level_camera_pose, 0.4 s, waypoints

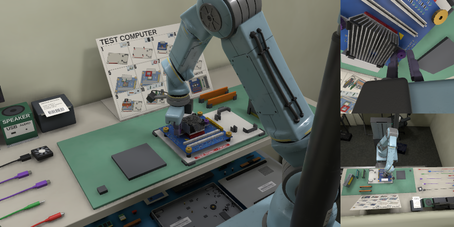R 14 559 878, 0 100 0, -25 0 -97, 19. Base. Camera 625, -1 50 86, 100 2 0
R503640469500600500475500403019 B500500500

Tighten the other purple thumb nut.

R502639470500600500521500402031
